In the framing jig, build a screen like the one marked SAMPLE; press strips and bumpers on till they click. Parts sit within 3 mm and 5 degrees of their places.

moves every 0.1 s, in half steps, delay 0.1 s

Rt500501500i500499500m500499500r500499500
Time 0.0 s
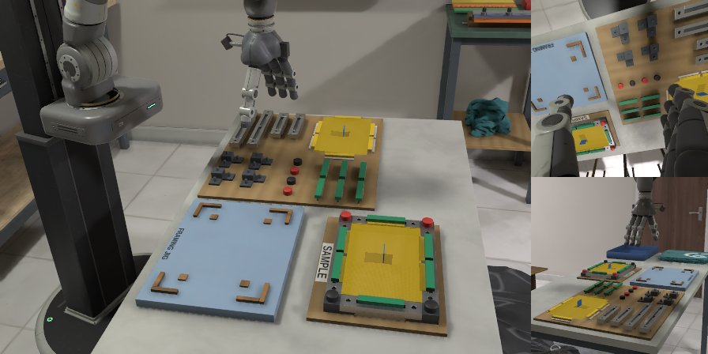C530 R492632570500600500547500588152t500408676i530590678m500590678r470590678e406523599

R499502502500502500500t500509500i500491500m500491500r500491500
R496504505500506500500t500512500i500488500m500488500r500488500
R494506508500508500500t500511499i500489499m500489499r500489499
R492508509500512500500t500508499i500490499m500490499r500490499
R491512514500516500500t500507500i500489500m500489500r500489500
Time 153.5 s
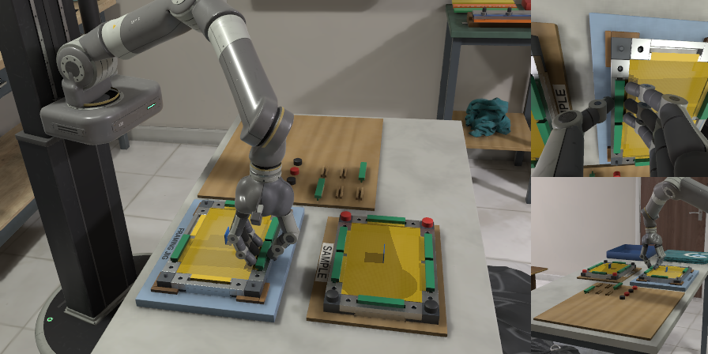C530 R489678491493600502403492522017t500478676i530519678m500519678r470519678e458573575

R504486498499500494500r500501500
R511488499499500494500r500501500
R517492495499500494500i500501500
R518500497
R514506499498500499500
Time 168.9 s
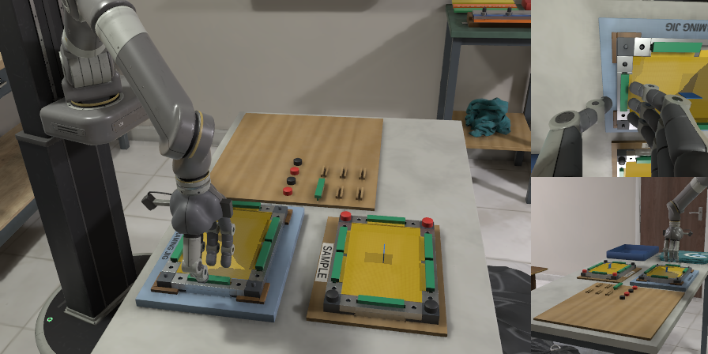C530 R463670472501600502527498596027t500475676i530525680m500525680r470526680e411556542

R547474572502540501500m500499499
R554480583502548501500
R561488593501550498500
R566494603501550498500
R566498606503550500500
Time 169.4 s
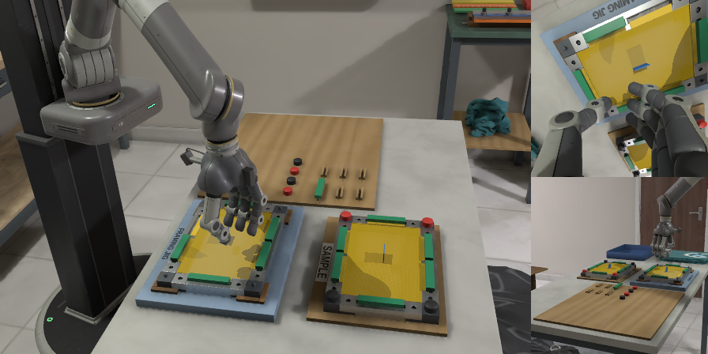C530 R476663493503600502562497578025t500475676i530523678m500523678r470523678e416546555

R569500605503550500500
R567500604501550498500
R567500604501550498500
R567504604501550498500
R567512604501550498500
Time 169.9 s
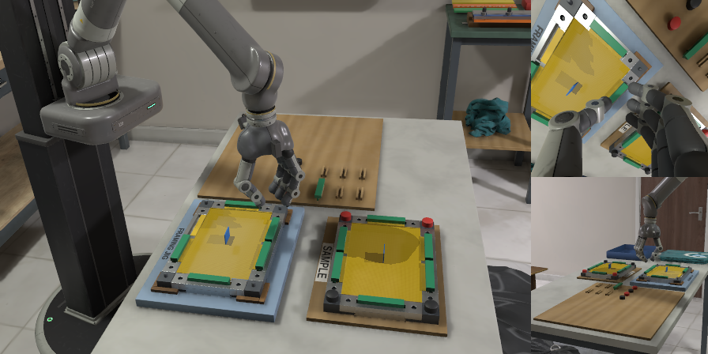C530 R495663522504600501591495540025t500475676i530523678m500523678r470523678e425540571

R567518604501550498500e544504560
R567524604501548498500
R562530597500544500500
R556532587500536500500
R546534574500528497500
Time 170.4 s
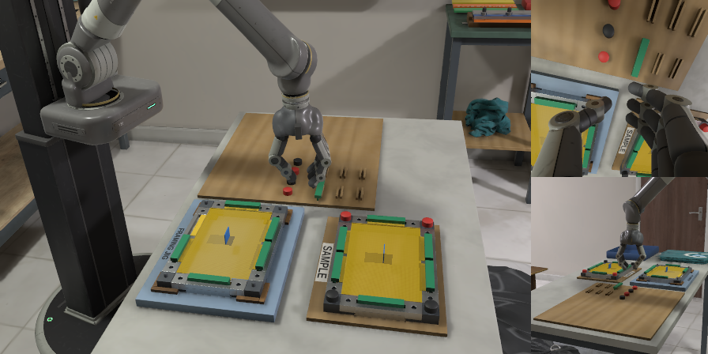C530 R513668550505600500600495495025t500475676i530523678m500523678r470523678e438542586

R539532560500520497500
R529528544501510498500
R522524531
R510518516
R503512505
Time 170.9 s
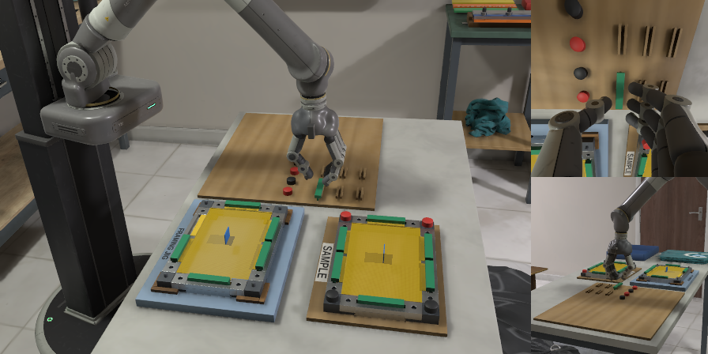C530 R523677566506600499598494479025t500475676i530523678m500523678r470523678e446547594

R500506500
R498504499
hold
R500500500
hold
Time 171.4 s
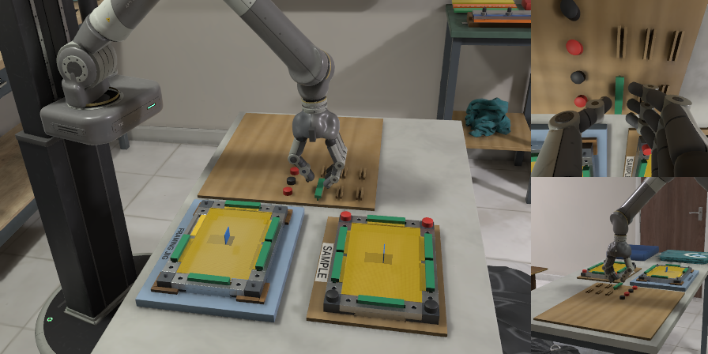C530 R524679566506600499598494479025t500475676i530523678m500523678r470523678e447548594

hold
R500504500
R501510498
R501516498
R500518497
R498518499
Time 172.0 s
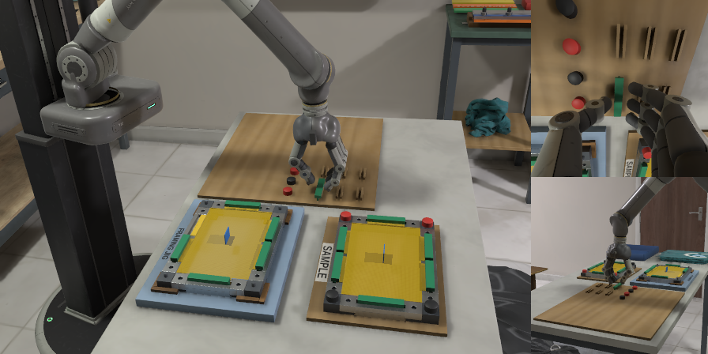C530 R524681566506600499598494480025t500475676i530523678m500523678r470523678e448549593

R500516500t500504500i500496500m500496500r500496500
R500514500t500505500i500495500m500495500r500495500
R500510500t500505500i500495500m500495500r500495500
R500506500t500505500i500495500m500495500r500495500
R500504500t500505500i500495500m500495500r500495500
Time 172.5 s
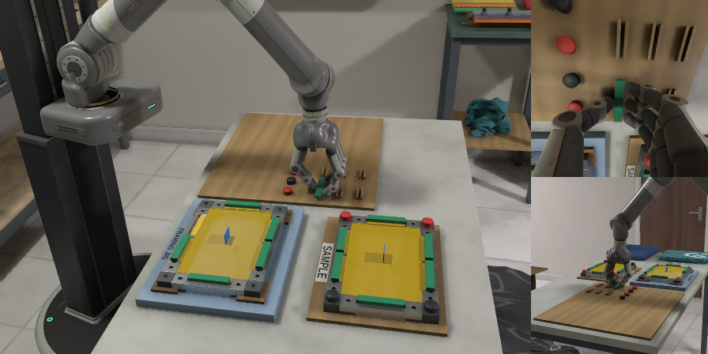C530 R524685566506600499598494479016t500479676i530518678m500518678r470518678e449552592

Rt500500501i500495500m500495500r500495500
R498502499499500502500t500502499i500499499m500499499r500499499
R497502500t500507497i500497498m500498498r500498498
Rt500512495i500496498m500496498r500496498
R500500500t500512495i500495498m500495498r500495498
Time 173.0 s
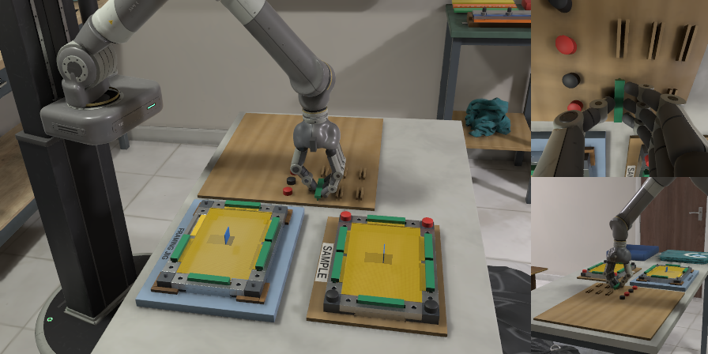C530 R524685566506600499598494479012t500481676i530516678m500516678r470517678e450552593

R500494500i500494498
R500486500m500494498r500494498
R500476500t500510496
R498468499
R488460493
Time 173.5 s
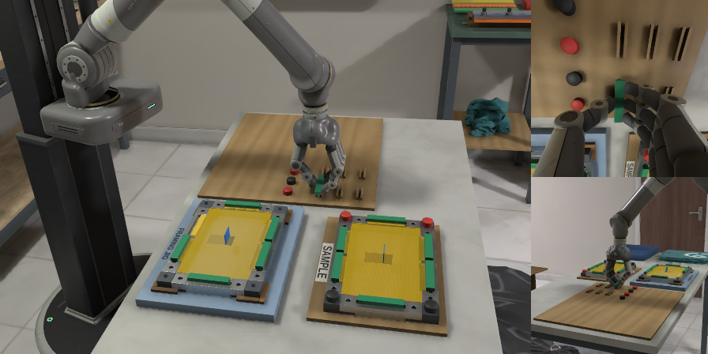C530 R524682566506600499598494479011t500482675i530516678m500516678r470517678e449550593

R473456486
R458454476
R444458467
R429462460
R417468453500502500500
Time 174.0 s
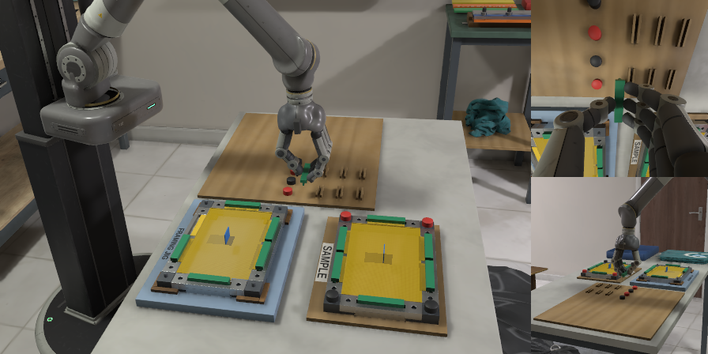C530 R513670560506600498598494480011t500482675i530516678m500516678r470516678e439541593

R405474446
R398482442500500500500
R394490440
R394496440
R394500440500500500500
